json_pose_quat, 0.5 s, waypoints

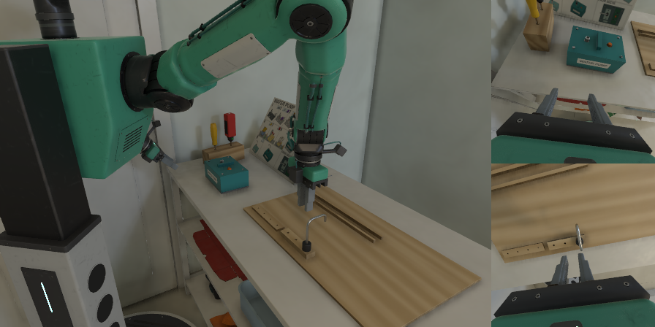R 129 -565 159, 0 1 -100, -79 -61 -1, 21. L 453 -41 109, 43 -54 -72, -78 -62 -1, 60. Base. Camera -644 -570 610, 90 19 -40, 20 -98 -3
{"right": {"position": [0.129, -0.565, 0.159], "rotation": [0.004, -0.897, 0.442, 0.002], "gripper": 0.021}, "left": {"position": [0.453, -0.041, 0.109], "rotation": [0.161, 0.834, -0.405, 0.338], "gripper": 0.060}, "base": [0.000, 0.000, 0.000]}

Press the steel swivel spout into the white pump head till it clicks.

{"right": {"position": [0.112, -0.575, 0.145], "rotation": [0.002, -0.897, 0.442, 0.003]}}
